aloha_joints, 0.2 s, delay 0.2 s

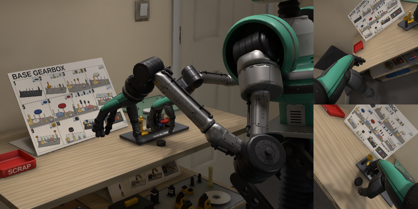R joints 57 13 -74 105 16 -90 69, 445 94 65, 0 1 -100, 99 15 1, 50, tips 15 13 125, 21 78 126, 4 78 125, -12 77 122, -28 80 110. L joints -21 33 58 134 63 -91 -8, 315 456 174, 0 0 -100, -100 0 0, 96, tips 15 12 123, 21 -106 124, 4 -106 125, -13 -107 122, -28 -104 102. Torso joints 233. Base. Camera -414 1284 580, 57 -77 -28, -80 -59 0
[-0.374, 0.575, 1.017, 2.341, 1.107, -1.593, -0.133, 1.00, 0.015, 0.012, 0.123, 0.021, -0.106, 0.124, 0.004, -0.106, 0.125, -0.013, -0.107, 0.122, -0.028, -0.104, 0.102, 0.990, 0.221, -1.300, 1.826, 0.285, -1.565, 1.208, 0.52, 0.015, 0.013, 0.125, 0.021, 0.078, 0.126, 0.004, 0.078, 0.125, -0.012, 0.077, 0.122, -0.028, 0.080, 0.110, 0.233, 0.000, 0.000, 0.000]

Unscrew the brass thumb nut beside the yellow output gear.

[-0.375, 0.575, 1.016, 2.342, 1.106, -1.592, -0.134, 1.00, 0.015, 0.012, 0.123, 0.021, -0.106, 0.124, 0.004, -0.106, 0.125, -0.013, -0.107, 0.122, -0.028, -0.104, 0.102, 1.038, 0.213, -1.265, 1.867, 0.341, -1.635, 1.196, 0.48, 0.015, 0.015, 0.125, 0.021, 0.078, 0.125, 0.004, 0.077, 0.126, -0.012, 0.077, 0.122, -0.028, 0.080, 0.110, 0.233, 0.000, 0.000, 0.000]
